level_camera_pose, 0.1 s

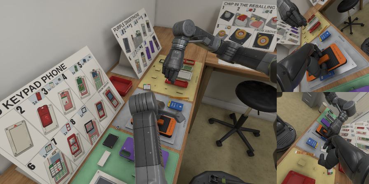R 159 436 564, 0 100 0, -40 0 -91, 9, tips 17 30 106, 18 64 108, 6 43 74, -10 40 66, -21 39 60. L 70 513 394, 0 100 1, -40 1 -91, 17, tips 17 -24 106, 17 -69 107, 6 -44 74, -10 -40 66, -21 -39 60. Base. Camera 1358, 0 67 75, 100 1 0
R540609391500600500460500409009t500500500i500500500m500500500r500500500l500500500 L517628348500600501460501409017t500500500i500500500m500500500r500500500l500500500 B500500500

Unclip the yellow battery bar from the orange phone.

Rr499500500 L517629348500600501459501409011t500495501i500504501m500500501r500500499l501500500
